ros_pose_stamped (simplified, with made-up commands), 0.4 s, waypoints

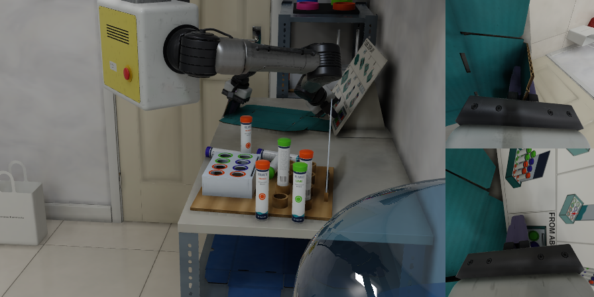R 691 -20 909, 75 9 -65, 64 -37 68, 0. L 467 296 880, -16 30 -94, -48 81 34, 3. Base. Camera -741 -1607 1528, 49 80 -34, 85 -52 0
right_pose: {position: {x: 0.6910, y: -0.0196, z: 0.9094}, orientation: {x: 0.741, y: 0.527, z: 0.365, w: 0.199}}
right_gripper: {position: 0.0000}
left_pose: {position: {x: 0.4670, y: 0.2955, z: 0.8797}, orientation: {x: 0.259, y: -0.951, z: -0.166, w: 0.039}}
left_gripper: {position: 0.0030}
base: {forward: 0.0000, left: 0.0000, turn_left: 0.000}

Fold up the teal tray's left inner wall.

right_pose: {position: {x: 0.7030, y: -0.0307, z: 0.9052}, orientation: {x: 0.740, y: 0.524, z: 0.366, w: 0.208}}
right_gripper: {position: 0.0050}
left_pose: {position: {x: 0.4593, y: 0.2914, z: 0.8782}, orientation: {x: 0.253, y: -0.951, z: -0.169, w: 0.046}}
left_gripper: {position: 0.0000}
